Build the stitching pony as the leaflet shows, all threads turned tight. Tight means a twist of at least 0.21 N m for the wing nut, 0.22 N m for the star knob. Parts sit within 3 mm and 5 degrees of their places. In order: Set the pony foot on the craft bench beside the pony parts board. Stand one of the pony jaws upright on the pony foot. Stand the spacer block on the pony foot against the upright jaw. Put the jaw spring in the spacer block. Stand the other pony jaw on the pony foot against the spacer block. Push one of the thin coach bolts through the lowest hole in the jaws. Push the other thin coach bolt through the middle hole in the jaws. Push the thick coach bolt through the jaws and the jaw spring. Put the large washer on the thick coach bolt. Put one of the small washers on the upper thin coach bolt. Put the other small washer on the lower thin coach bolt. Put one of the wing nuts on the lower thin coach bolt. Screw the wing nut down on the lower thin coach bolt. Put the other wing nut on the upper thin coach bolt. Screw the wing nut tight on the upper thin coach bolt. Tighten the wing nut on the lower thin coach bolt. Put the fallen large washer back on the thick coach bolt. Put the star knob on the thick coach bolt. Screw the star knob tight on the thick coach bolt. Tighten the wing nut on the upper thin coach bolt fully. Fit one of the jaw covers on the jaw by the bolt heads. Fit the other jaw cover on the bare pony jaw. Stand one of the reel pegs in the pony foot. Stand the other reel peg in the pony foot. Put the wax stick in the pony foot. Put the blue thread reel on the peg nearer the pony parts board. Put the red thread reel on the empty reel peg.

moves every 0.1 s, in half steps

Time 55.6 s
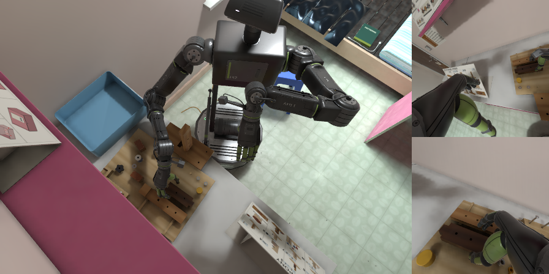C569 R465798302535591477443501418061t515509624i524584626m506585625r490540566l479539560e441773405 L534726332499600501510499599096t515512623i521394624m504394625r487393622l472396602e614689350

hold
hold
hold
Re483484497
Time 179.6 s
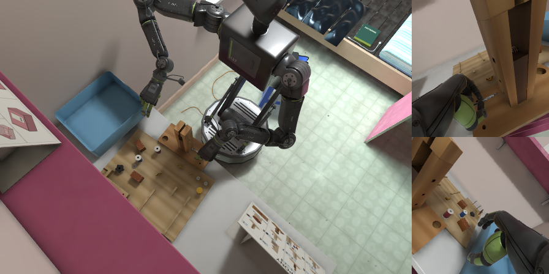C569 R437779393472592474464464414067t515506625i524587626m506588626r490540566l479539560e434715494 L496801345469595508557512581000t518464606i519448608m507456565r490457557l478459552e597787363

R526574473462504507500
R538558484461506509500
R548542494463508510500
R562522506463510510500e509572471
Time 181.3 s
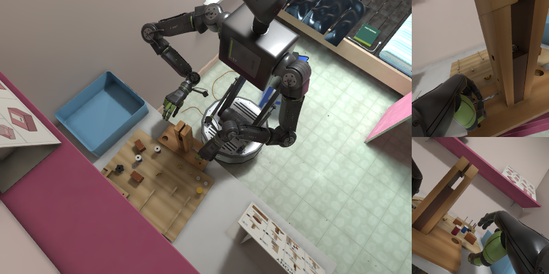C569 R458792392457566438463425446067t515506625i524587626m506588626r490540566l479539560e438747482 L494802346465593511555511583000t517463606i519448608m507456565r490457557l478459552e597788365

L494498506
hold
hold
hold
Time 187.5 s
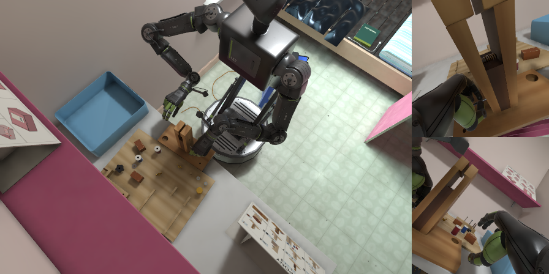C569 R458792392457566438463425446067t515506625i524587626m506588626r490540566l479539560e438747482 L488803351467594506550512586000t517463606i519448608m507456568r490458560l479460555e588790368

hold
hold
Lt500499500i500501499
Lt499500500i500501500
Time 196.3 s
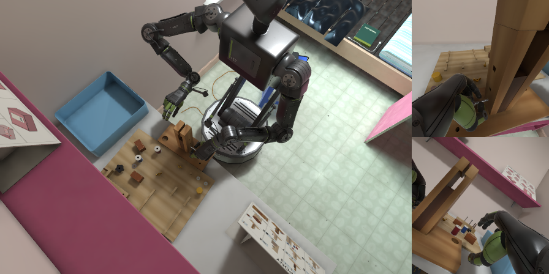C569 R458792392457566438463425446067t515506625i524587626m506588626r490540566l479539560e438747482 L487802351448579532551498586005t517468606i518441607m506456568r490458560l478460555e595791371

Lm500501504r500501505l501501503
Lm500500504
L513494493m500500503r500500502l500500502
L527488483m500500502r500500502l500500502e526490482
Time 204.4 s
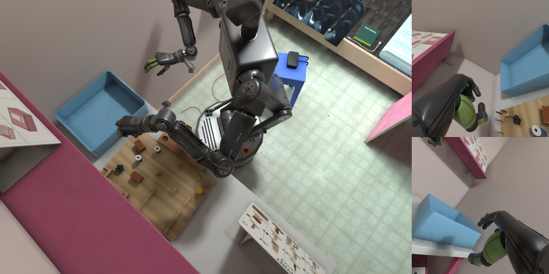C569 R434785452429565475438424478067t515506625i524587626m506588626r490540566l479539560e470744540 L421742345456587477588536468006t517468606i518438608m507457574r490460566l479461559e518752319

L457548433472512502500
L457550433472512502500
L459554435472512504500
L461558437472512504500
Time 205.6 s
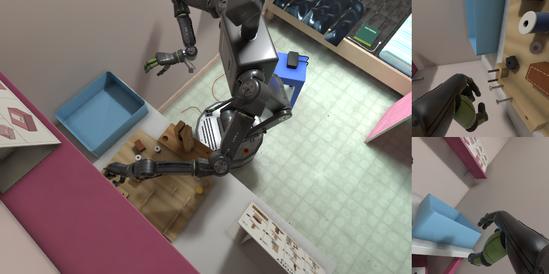C569 R434785452429565475438424478067t515506625i524587626m506588626r490540566l479539560e470744540 L396786306441558444571505430006t517468606i518438608m507457574r490460566l479461559e517755321

L486566474474512503500
L491546481480508503500
L497522492488506502500
L502504500496502501500
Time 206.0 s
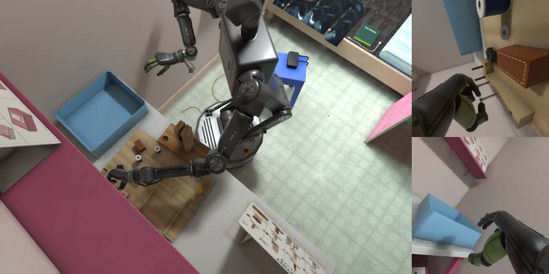C569 R434785452429565475438424478067t515506625i524587626m506588626r490540566l479539560e470744540 L394795302437549441567498426006t517468606i518438608m507457574r490460566l479461559e514757324

hold
L502498502
hold
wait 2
L502496502
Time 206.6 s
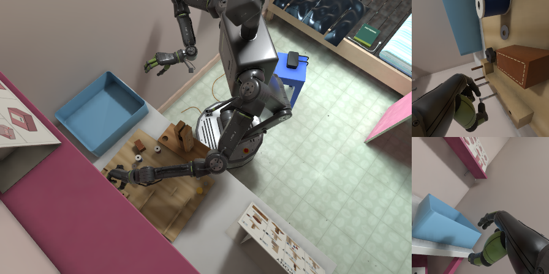C569 R434785452429565475438424478067t515506625i524587626m506588626r490540566l479539560e470744540 L394795302437550440568498426006t517468606i518438608m507457574r490460566l479461559e514757324

L502494502
L502494502
hold
hold
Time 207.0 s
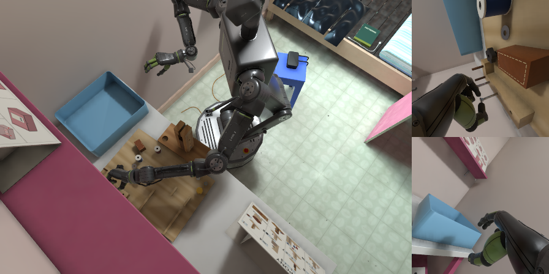C569 R434785452429565475438424478067t515506625i524587626m506588626r490540566l479539560e470744540 L394794303437550440568498426006t517468606i518438608m507457574r490460566l479461559e514757324

L511508505503500504500
L519520506503502506500
L517524504503502504500
L508520501
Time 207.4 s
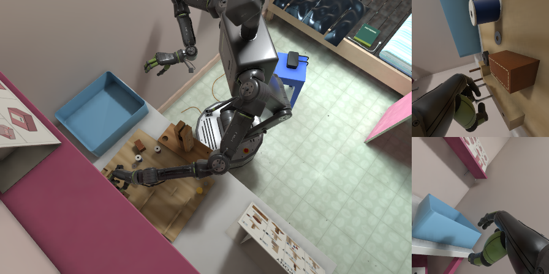C569 R434785452429565475438424478067t515506625i524587626m506588626r490540566l479539560e470744540 L397798303435549442567501426006t517468606i518438608m507457574r490460566l479461559e517759323

L503518504
L503516504
L502508502
hold
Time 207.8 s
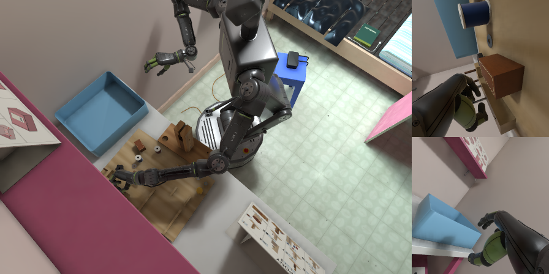C569 R434785452429565475438424478067t515506625i524587626m506588626r490540566l479539560e470744540 L397802303435549442567501426006t517468606i518438608m507457574r490460566l479461559e516760325

hold
hold
Lt500495500i500505500
hold
Li500505500
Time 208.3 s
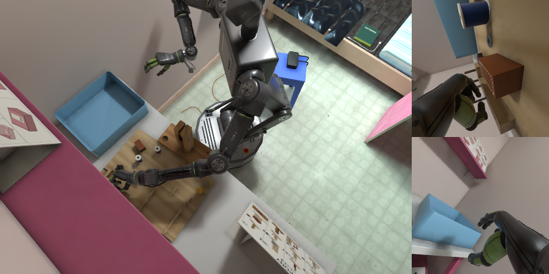C569 R434785452429565475438424478067t515506625i524587626m506588626r490540566l479539560e470744540 L397802303435549442567501426001t517465606i518441608m507457574r490460566l479461559e516760325

Li501505500
L502498502t500499500i501505500
Lt500504500i501505500
Lt500502499i500501499
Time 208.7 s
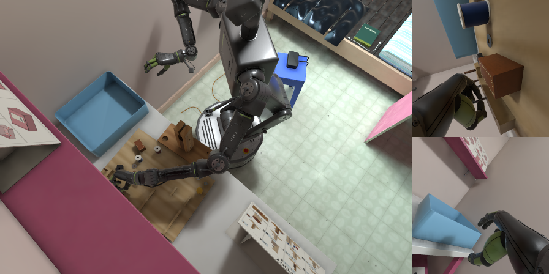C569 R434785452429565475438424478067t515506625i524587626m506588626r490540566l479539560e470744540 L397802303435549442567501426000t517464606i519447608m507457574r490460566l479461559e516760325

Lt500498498i500503498m500500498r500500498l500500499
L502490502t500496500i500502500m500500501r500500501l501500500
L500478502t500496501r500500501
L500468502t500497501l500500501
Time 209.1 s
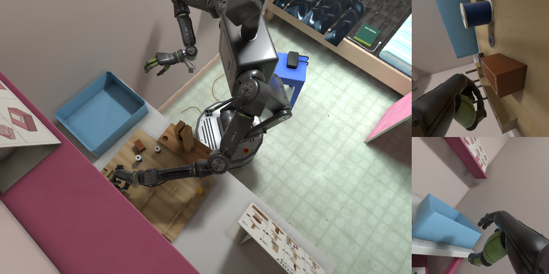C569 R434785452429565475438424478067t515506625i524587626m506588626r490540566l479539560e470744540 L397800303435549442567501426000t517462606i519449608m507457574r490460566l479461559e516760324

L502466502t500496500
L502464502t500495500
L502462502t500499499i500503498m500499499r500500499
L502460502t501498498m500500497r500500497l500500498
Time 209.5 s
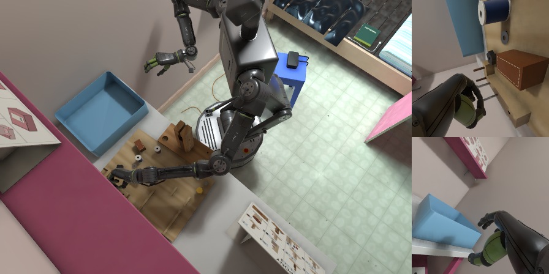C569 R434785452429565475438424478067t515506625i524587626m506588626r490540566l479539560e470744540 L397793303435549442567501426000t517460607i519448609m507457574r490460566l478461560e517757322

L502458502l501500497
L502466502m500500497r500500497
L502482502t500498499m500500497r500500497l501499498
Ll500499498
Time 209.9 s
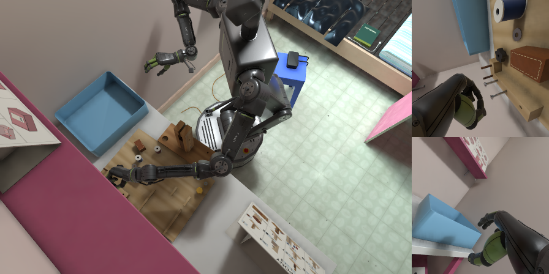C569 R434785452429565475438424478067t515506625i524587626m506588626r490540566l479539560e470744540 L397787303435549442567501426000t518460606i519449608m507456571r490460563l479461557e518755320

L500496500500500502500m500500498r499499498
hold
hold
L498510500502500500500t500499499i500501499
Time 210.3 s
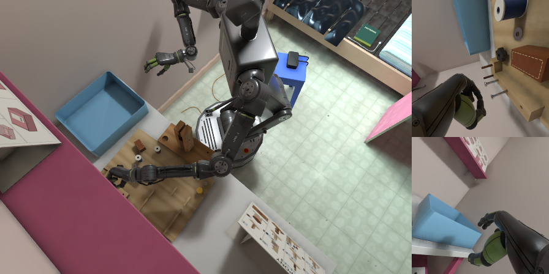C569 R434785452429565475438424478067t515506625i524587626m506588626r490540566l479539560e470744540 L397787303435549442567501426000t517460606i519449608m507456569r490459561l479460555e518755320

L494524499506500497500t500503500i500496500m499500502r500500502l500500502
L492528497508500497500t500507501i499490500m499501504r501502503
L492522497506500497500t500508502i498489500r501502504
L498510498t500506500i499492500m500500502r500501503l500500502
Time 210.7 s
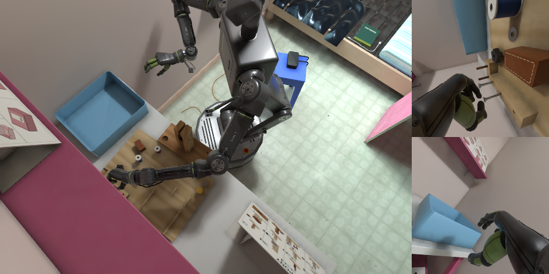C569 R434785452429565475438424478067t515506625i524587626m506588626r490540566l479539560e470744540 L395793302436553444567503426002t517466607i518441608m506457572r490460564l478460557e515756323

Lm500499502
hold
L502498502r500499501
L502502502l501501501
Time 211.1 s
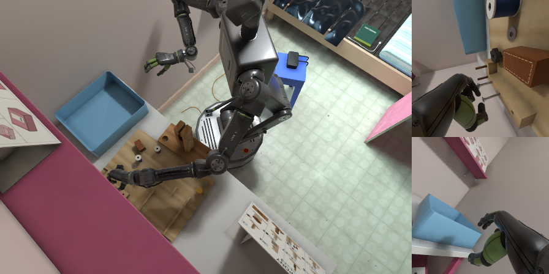C569 R434785452429565475438424478067t515506625i524587626m506588626r490540566l479539560e470744540 L395793302436553444567503426007t517469606i518437608m506456574r490460566l478460559e514756323

L500514502
L502526502
L502528502
L502524502
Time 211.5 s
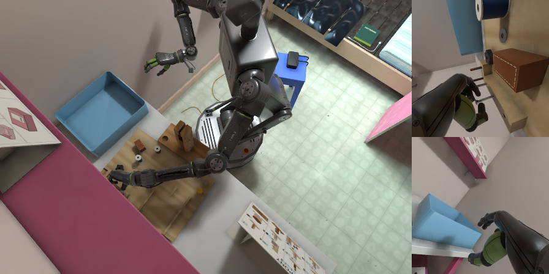C569 R434785452429565475438424478067t515506625i524587626m506588626r490540566l479539560e470744540 L395798302436553444567503426007t517469606i518437608m506456574r490460566l479461560e514759325

L502520502
L502518502
L502508502
hold
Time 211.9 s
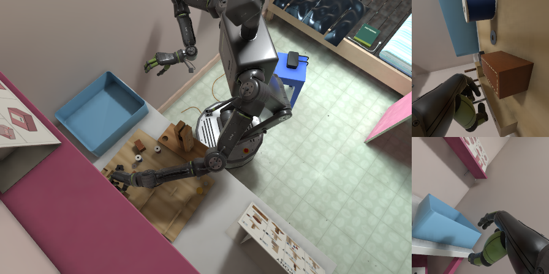C569 R434785452429565475438424478067t515506625i524587626m506588626r490540566l479539560e470744540 L395802303436553444567503426007t517469606i518437608m506456574r490460566l479461560e513761327

hold
hold
Lt500495500i500504500
hold
Li500504500
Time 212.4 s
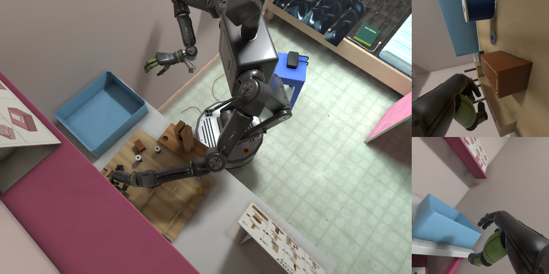C569 R434785452429565475438424478067t515506625i524587626m506588626r490540566l479539560e470744540 L395802302436553444567503426002t517465606i518439608m506456574r490460566l479461560e513761327

Li500504500
Li500504500
Lt500499500i500504500
Lt500504500i500505500
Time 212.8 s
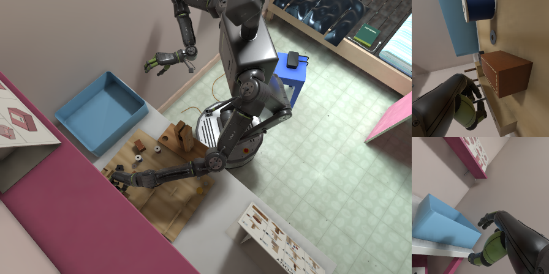C569 R434785452429565475438424478067t515506625i524587626m506588626r490540566l479539560e470744540 L395802302436553444567503426000t517463606i518443608m506456574r490460566l479461560e513760327

hold
Lt500501500i500501499
Lt501496499i501502498m500500498r500500498l500500498
Lt501495499m500500497r500500497l500500497
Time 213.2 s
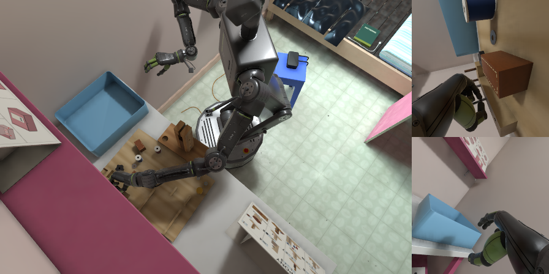C569 R434785452429565475438424478067t515506625i524587626m506588626r490540566l479539560e470744540 L395802302436553444567503426000t517465606i519446608m506456573r490460566l479461559e513760327

Lt500496498m500500497r500500497l501500497
Lt500497499i500502499m500500497r500500497l501500497
Lm500500497r500500497
L502496502i500503498m500500497r500500497l500500498
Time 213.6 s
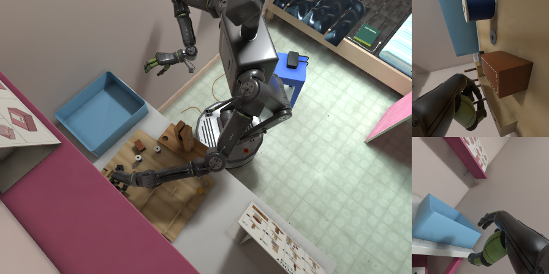C569 R434785452429565475438424478067t515506625i524587626m506588626r490540566l479539560e470744540 L395802302436553444567503426000t518462605i519446607m506456569r490460562l479461555e513760327

L502484502m500500497r500500497l500499498
L502472502m500500497
L500466502m500500497r500499498l500499498
L500466502m500499498
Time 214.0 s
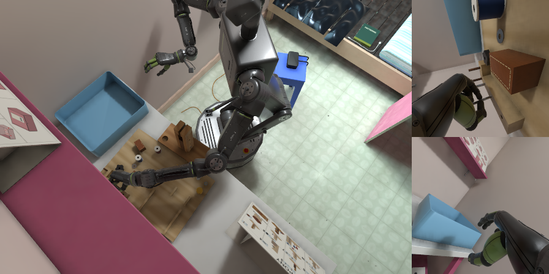C569 R434785452429565475438424478067t515506625i524587626m506588626r490540566l479539560e470744540 L395798302436553444567503426000t518462606i519446607m506456566r490460559l479460553e514759325

L502464502l500499499
L502462502r499499499
L502458502
L502458502
